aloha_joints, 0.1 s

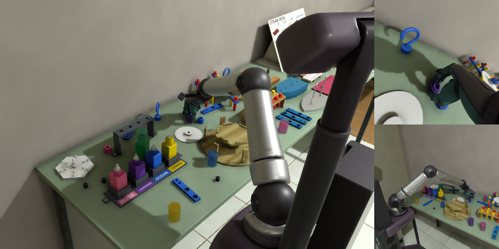R joints 40 56 12 64 -8 24 -5, 665 -360 16, 0 0 -100, 91 -42 0, 23, tips 15 26 124, 24 64 125, 7 64 125, -10 41 63, -21 39 57. Torso joints 606. Base. Camera -188 667 880, 54 -63 -56, -74 -67 5
[0.697, 0.979, 0.216, 1.124, -0.145, 0.415, -0.084, 0.24, 0.015, 0.026, 0.124, 0.024, 0.064, 0.125, 0.007, 0.064, 0.125, -0.010, 0.041, 0.063, -0.021, 0.039, 0.057, 0.606, 0.000, 0.000, 0.000]

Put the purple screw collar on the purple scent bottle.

[0.702, 0.941, 0.227, 1.121, -0.141, 0.459, -0.094, 0.09, 0.016, 0.039, 0.121, 0.023, 0.058, 0.124, 0.006, 0.058, 0.123, -0.010, 0.041, 0.061, -0.020, 0.040, 0.055, 0.606, 0.000, 0.000, 0.000]
